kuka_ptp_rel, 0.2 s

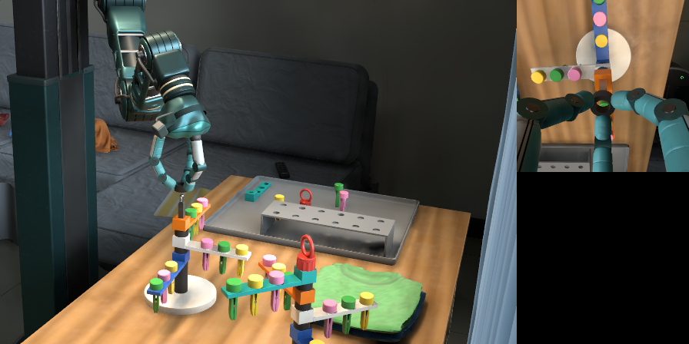R joints 54 52 79 15 -92 163, 444 -451 242, 1 -1 -100, -86 51 -1, 20, tips 0 -19 152, 16 9 152, -14 8 152. Torso joints 616. Base. Camera 965 -1640 702, -28 90 -32, 95 31 5

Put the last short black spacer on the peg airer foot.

PTP_REL {A1 -0.04, A2 -1.31, A3 -0.37, A4 -0.04, A5 1.63, A6 -0.41}
GRIP(4.7)
